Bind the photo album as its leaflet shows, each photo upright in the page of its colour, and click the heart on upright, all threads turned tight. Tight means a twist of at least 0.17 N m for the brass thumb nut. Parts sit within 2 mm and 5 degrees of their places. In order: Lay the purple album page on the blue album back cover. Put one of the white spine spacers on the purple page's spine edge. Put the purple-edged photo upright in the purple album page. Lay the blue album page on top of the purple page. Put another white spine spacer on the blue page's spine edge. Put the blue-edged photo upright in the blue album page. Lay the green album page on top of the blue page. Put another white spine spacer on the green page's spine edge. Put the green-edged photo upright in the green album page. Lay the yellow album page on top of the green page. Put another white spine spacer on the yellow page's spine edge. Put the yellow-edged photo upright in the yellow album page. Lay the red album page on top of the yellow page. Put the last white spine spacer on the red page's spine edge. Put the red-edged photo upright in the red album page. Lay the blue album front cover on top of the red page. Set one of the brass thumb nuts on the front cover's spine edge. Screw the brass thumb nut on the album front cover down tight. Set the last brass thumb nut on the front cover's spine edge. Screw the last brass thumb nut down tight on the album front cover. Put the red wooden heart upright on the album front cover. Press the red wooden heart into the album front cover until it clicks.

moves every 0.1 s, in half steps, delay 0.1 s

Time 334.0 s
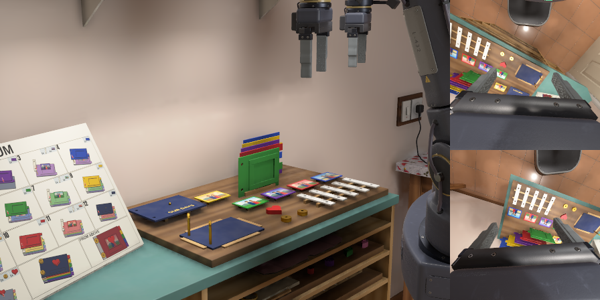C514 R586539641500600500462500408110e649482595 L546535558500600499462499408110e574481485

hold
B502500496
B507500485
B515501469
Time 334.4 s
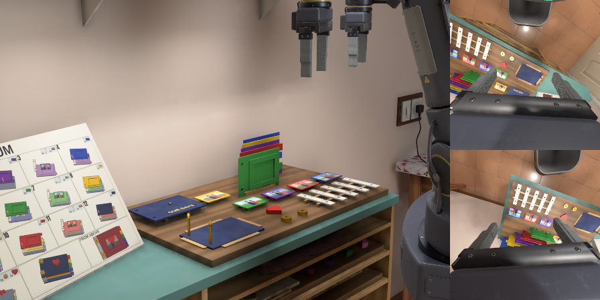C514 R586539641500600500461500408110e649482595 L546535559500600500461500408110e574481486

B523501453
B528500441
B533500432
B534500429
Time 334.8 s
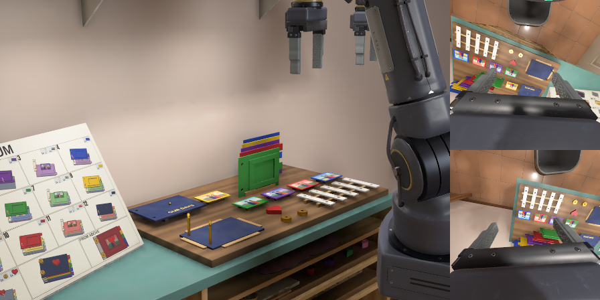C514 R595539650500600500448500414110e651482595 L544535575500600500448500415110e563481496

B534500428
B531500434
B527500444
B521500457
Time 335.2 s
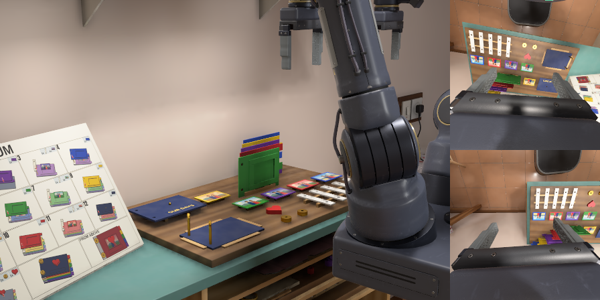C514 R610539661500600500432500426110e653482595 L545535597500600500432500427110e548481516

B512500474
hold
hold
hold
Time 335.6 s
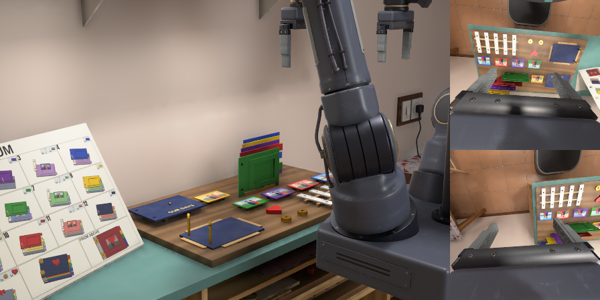C514 R616539663500600500428500431110e655482595 L546535604500600500428499431110e542481525

hold
hold
hold
hold
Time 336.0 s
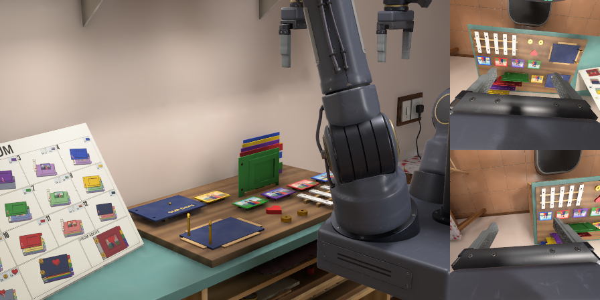C514 R615539663500600500428500431110e655482595 L546535604500600500428500431110e542481525

R482508498500492500460 L486506486502512500486
R462518499500482500460 L468516476502526500500
R436530501500470500460 L451526466504542499500
R418538503502460500460 L444530457506554501500
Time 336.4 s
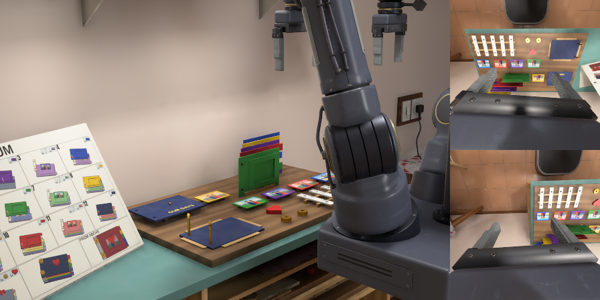C514 R610542664500600500434500425093e653482598 L542537601500600501420500440107e541481523

R402548503502448500460 L439534452508566501500
R395552502502438502460 L437534450508572503500
R388556505500430502460 L435536452509576505500
R388554505500428502460 L437534454507576505500
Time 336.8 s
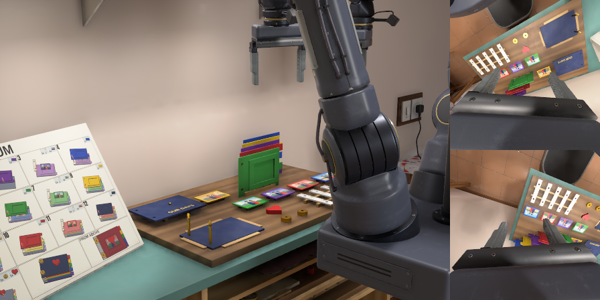C514 R589552665500600500468500405070e646484608 L529545592500600506401501485096e536481512

R390554505502430502460 L439532456507576505500
R390554505502428502500 L441532456509576507500
R392554505502430502500 L444530457509574509500
R390556507502432502465 L444530457507574509500
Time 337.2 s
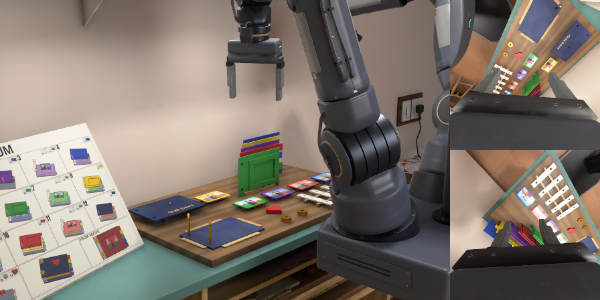C514 R566564667500600500520500402047e632490622 L516552583501599511408497538096e534481502

R390556507502434502500 L442532458508576511500
R388556507502440500500 L440534458510576511500
R392554507502452500500 L439534456510576513500
R400554506502466502500 L439532454508574513500
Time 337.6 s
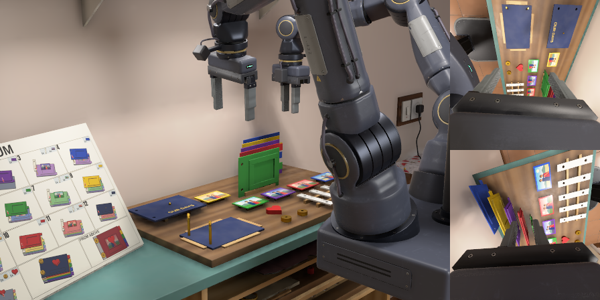C514 R542576669500600501561501421028e614501632 L503559575502599517441488580096e534482496

R422554505502482502500 L439534454508572513500
R448554505 L437534454508570515500
R474544504 L444532457508560513500
R490532501 L450528462508550511500
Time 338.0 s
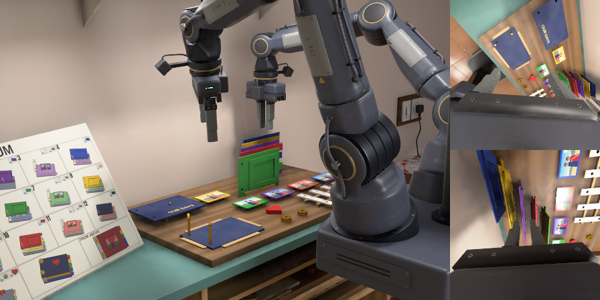C514 R527588670500600501570501429020e598513636 L490567565503598521489479597096e534482494

R500516500 L464520473505536507500
L475514481503524508500
L489504491
L497500496500504502500
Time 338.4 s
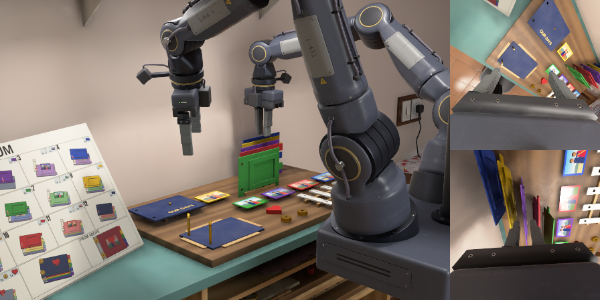C514 R527591670499600501570502428020e597515637 L482571560503597524513476596096e531483495

hold
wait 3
L504498499
R504496497 L504496499
hold
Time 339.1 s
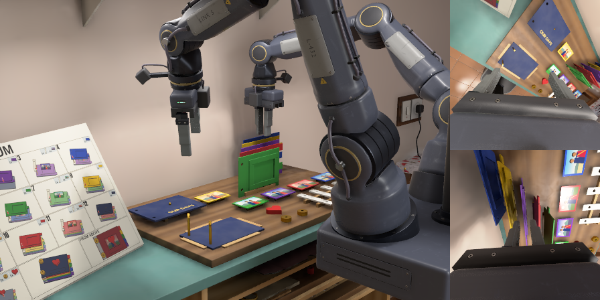C514 R527591670499600501570502428020e597515637 L482571560503597524514476596096e531483495

hold
hold
R502514502
R503530506
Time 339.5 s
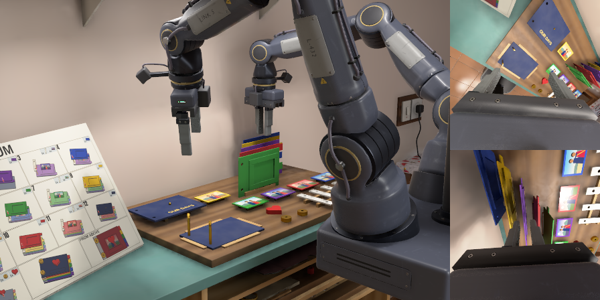C514 R527591670499600502570502428020e597514637 L482571560503597524514476596096e531483495

R503536506
R502530502
R502522500 L504498497
R504514499
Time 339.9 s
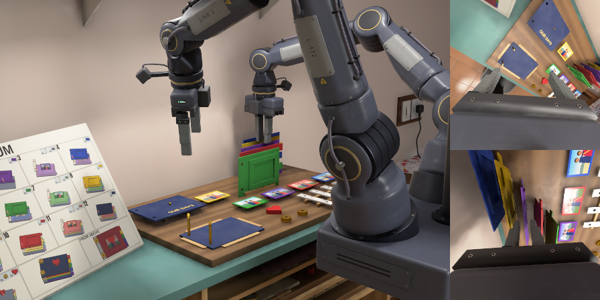C514 R527597671499600501570502428020e596517638 L482571560503597524514476596096e531483495

R502510500
R502506500500500500480
hold
hold
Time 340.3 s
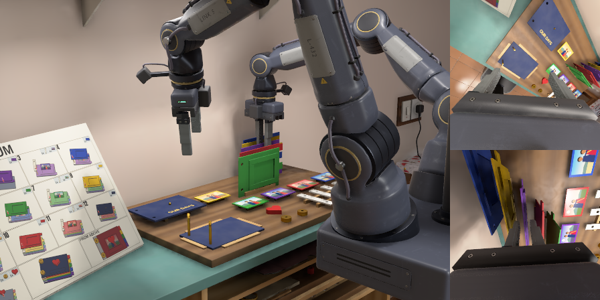C514 R527600671499600501570502428020e596518639 L482571560503597524514476596096e532483494

hold
R502498498
hold
hold
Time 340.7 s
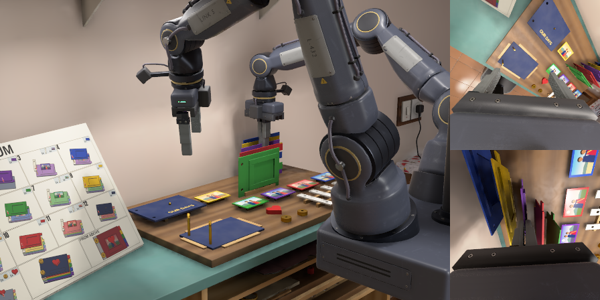C514 R527600671499600501570502428002e596518639 L482571560503597524514476596096e532483494

hold
R501476496
R499452494
R495422493
R495402493
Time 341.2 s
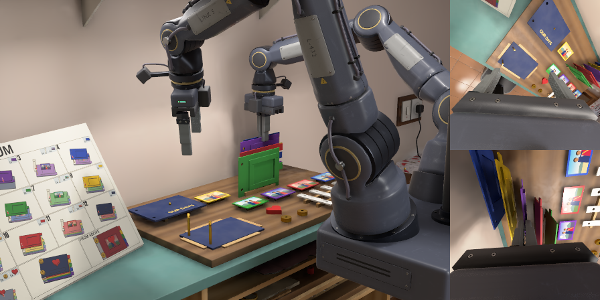C514 R527594670499600501570502428002e596516638 L482571560503597524514476596096e532483494

R492382489
R495378478496502499500
R505402447479512493500
R518434413464522487500
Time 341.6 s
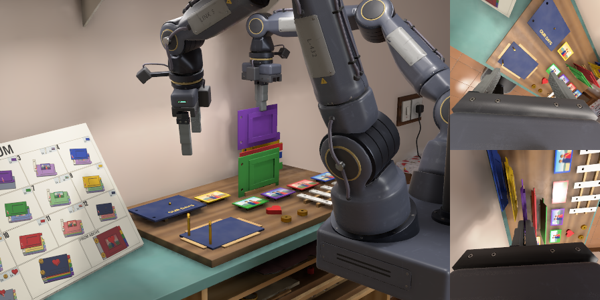C514 R525570667500600499569499427002e596510633 L482571560503597524514476596096e532483494

R524472394455526484500
R525498390453526484500
R519516388451528484500e513512520
R512520393451528483500
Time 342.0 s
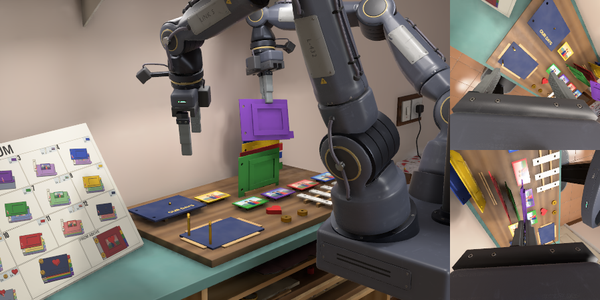C514 R529565646507595468553469421002e596509632 L482571560503597524514476596096e532483494

R502524397451528483500
R493528402451528484500
R483534403451528484500
R477538408451528484500 L504500501
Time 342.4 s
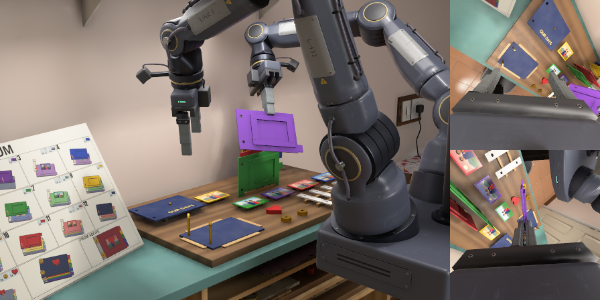C514 R528570625507577437533438428002e597513636 L482571560503597524514476596096e532483494

R470540411451528484500 L514508510
R464544412451530484500 L528516524
R457548411453528484500 L546526540
R458548413455528484500 L557532551
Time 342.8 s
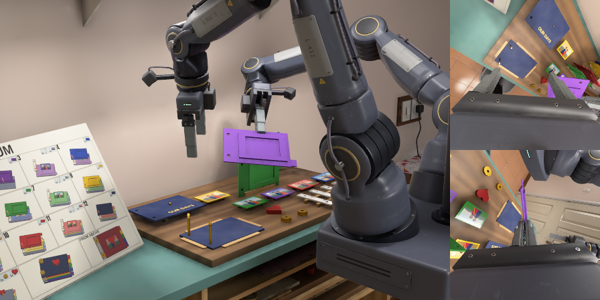C514 R521579607500551414512415449002e594522641 L486573564503597524514476596096e531483495

R461544419462524487500 L557534551
R466538432470520490500 L550528544
R475528447479514493500 L539522533
R485518466487508496500 L525512521
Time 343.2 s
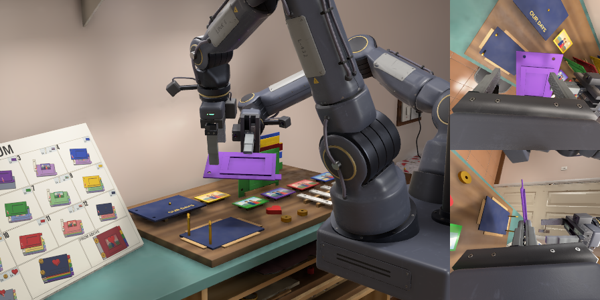C514 R512587591489528405499404472002e589534644 L497580574503597524514476596096e529483500

R494510483494504497500 L516506510
hold
hold
hold
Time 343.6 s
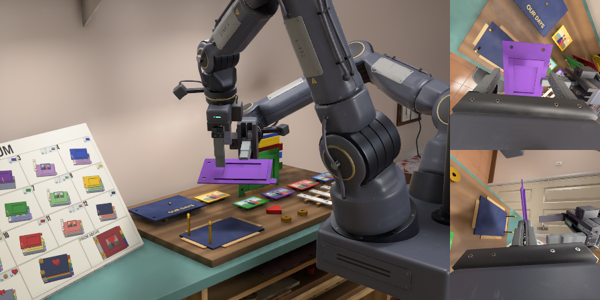C514 R511589588487525404496403476002e587538644 L499581576503597524514476596096e528483502

hold
L499516504502500498500
L499532510
L500538512
L501534510502500500500
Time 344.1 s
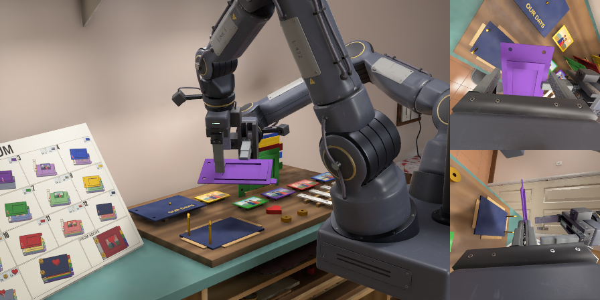C514 R511589588487525404496403476002e587538644 L499586577504597525514475596096e526484504

R504498497 L503526506
L503516504
L502508502
L502504500500500500460
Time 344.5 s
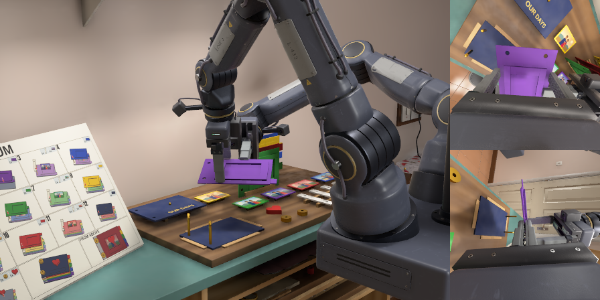C514 R511589588487525404496403476002e588538644 L499591579505597525514474596096e523486508

L502502500500500500460
L502500500500500500460
hold
L502498500500500502460
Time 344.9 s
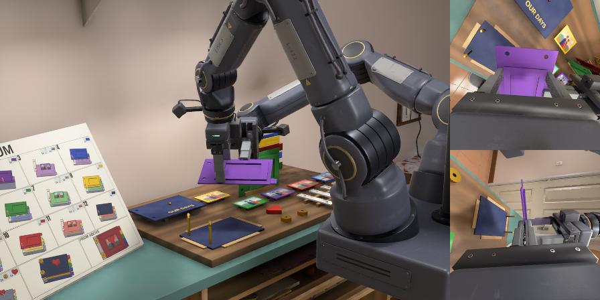C514 R511589588487525404496403476002e588538644 L499591579505597525514474596083e523486508

L502498500500500502490
L502498500500500500490
L502498498500500500490
hold
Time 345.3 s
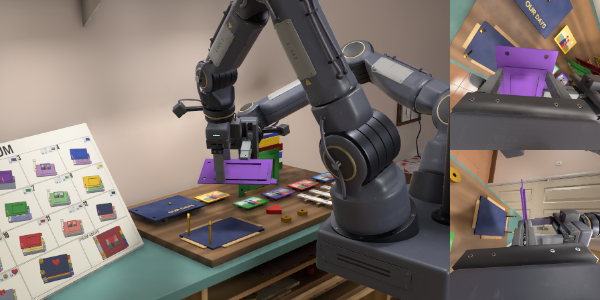C514 R511589588487525404496403476002e588538644 L499591579504597525514474596083e523486508

hold
hold
hold
hold
R502498500500500500518
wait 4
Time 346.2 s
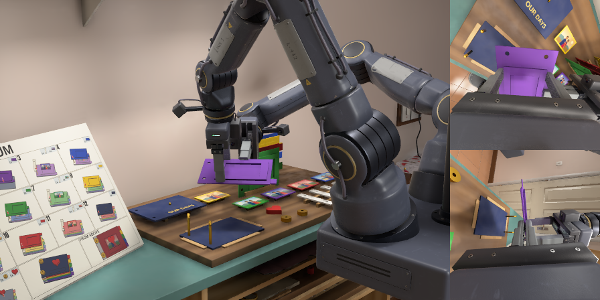C514 R511589588487525404496403476010e587538644 L499591579504597525514474596083e523486508

hold
R503496510
R506492531
R520486554507506493516
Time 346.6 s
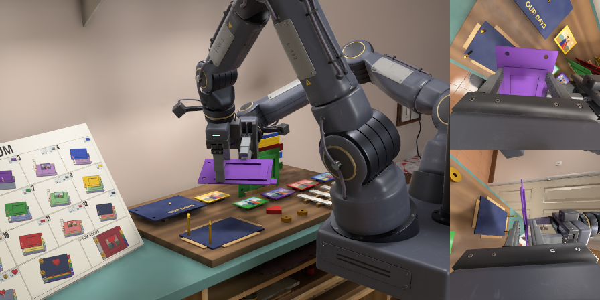C514 R511589590487525404496403476020e588538644 L498591579504597525514474596083e523486508

R540480569522516481500
R566478570538524469500 L503502495500494498500
R591482560549530461500 L500510488497484496500
R603492546557532460500 L497518480493472495500
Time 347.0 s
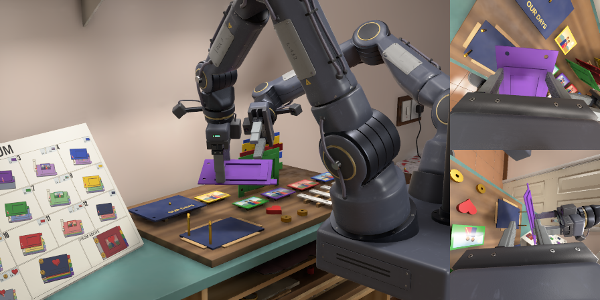C514 R521585603481545412477411460036e598525644 L499592578504597525511475596083e523486508

R604502540561530461500 L494522475491460495500
R602514536566528463500 L494526471487450494500
R597530531568526466500 L494530469485444492500e504500532
R588552524568522468500 L493530467483440492500
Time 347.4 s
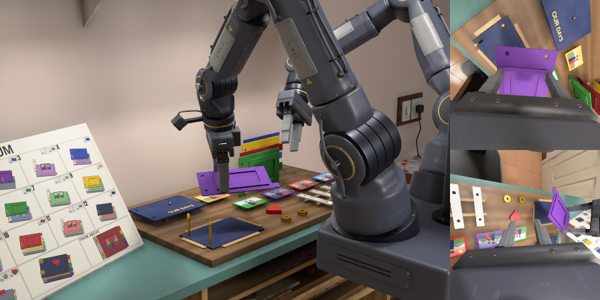C514 R542587612482582445445446437036e615499630 L497597573502598519480482596083e523486510

R573576516569518470500 L494528469481440495500
R554588511563514473500 L494528469481446497500
R535586503554510480500 L494526473484454498500
R518570502535504487500 L495520478488466500500
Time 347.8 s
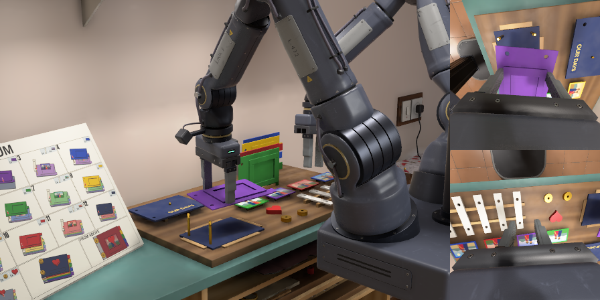C514 R556603615496599489429490430036e614489615 L495603567500600506442495582083e524486518

R510550499517500494500 L498514484490478499500
R504528499 L501508490494488501500
R502512500 L501502496498494500500
L502498498
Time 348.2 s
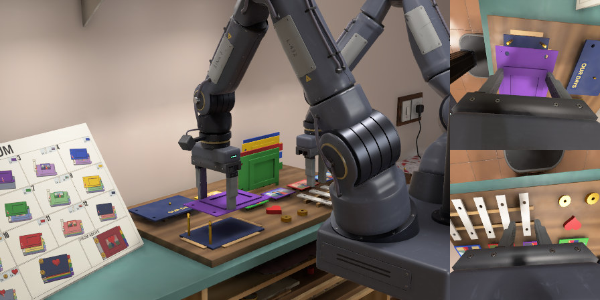C514 R557612615501600500428501430036e603490610 L495606564500600500431500572083e523487523

R502500498 L502498498
hold
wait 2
R502502500 L500500498
R502506500 L497502494
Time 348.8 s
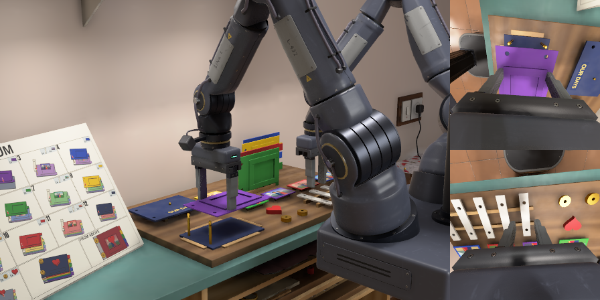C514 R557612615501600500428501430036e603490610 L495606564500600500431500572083e523487523

R502510500 L495504493
R502510498 L495504493
R502508498 L497504494
R502508498500500502500 L497504494
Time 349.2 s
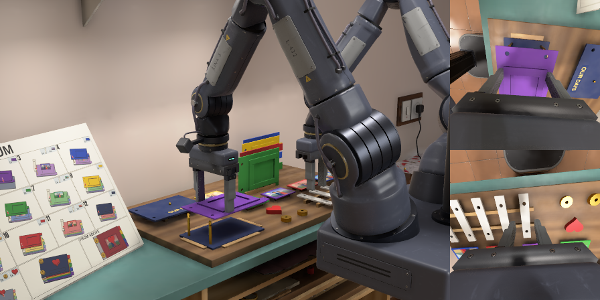C514 R557614615501600500428501430036e601491611 L493608563500600500431500572083e523488523

R502508498 L497504492
R502508498 L495502493500502500500
R500508500 L497504494
R500508500 L500508498
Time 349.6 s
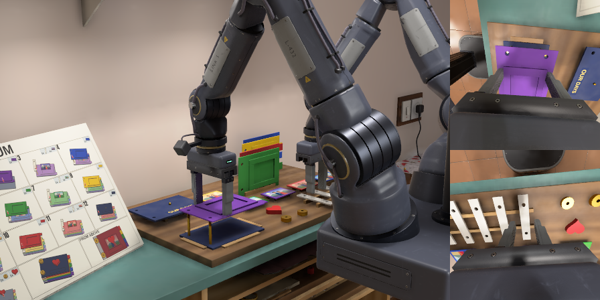C514 R557616615500600500428500430036e600492611 L492609561500600500431500572083e522488522

R502508500 L502510500
R502508500 L504510499
R502510498 L504510499
R502510500 L502510498
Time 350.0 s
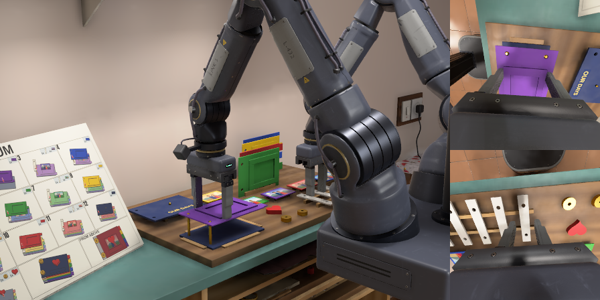C514 R557618615500600500428500430036e598493611 L492611561500600500431500573083e521489524

R502508500 L502510498
R502508500 L502508500
R502508498 L502508500
R502508498 L502510500
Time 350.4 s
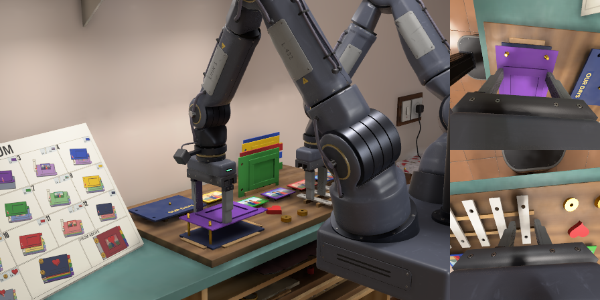C514 R557620615500600500428500430036e597494611 L492613561500600500431500573083e519490525

R502508500 L502510500
R502508500500500500464 L502510500
L502508500
L502508498
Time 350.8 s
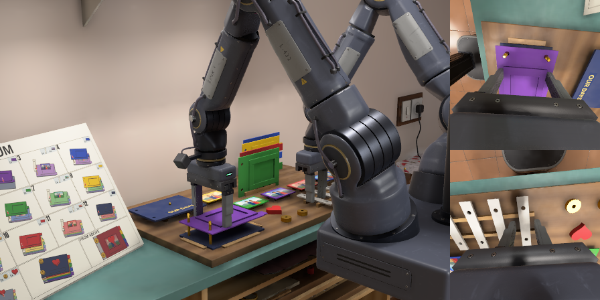C514 R557622615500600500428500430036e595495612 L492616561500600500431500573083e518491527

L502510498
L502510500
L502510500
L502508500
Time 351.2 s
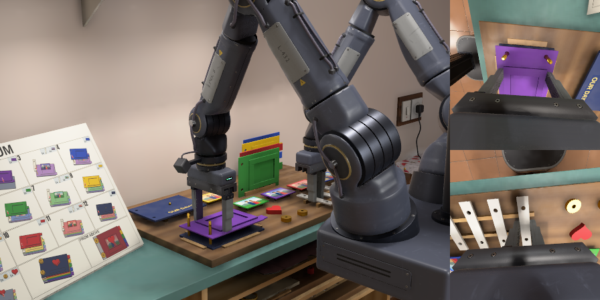C514 R557622615500600500428500430019e595495612 L492618561500600500431500573083e517492528

L502508498
L502508500
R502500500 L502510500
L502510500
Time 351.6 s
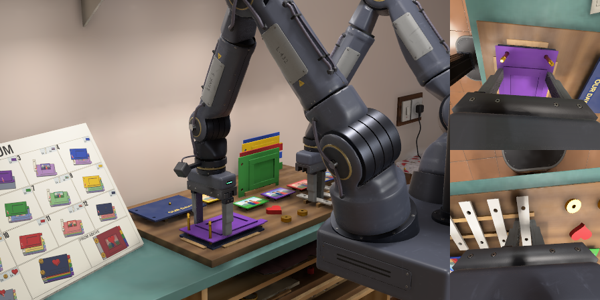C514 R557622615500600500428500430019e595495612 L492620561500600500431500573083e516493530

L502510500
L502508498
L502504500
L502500500
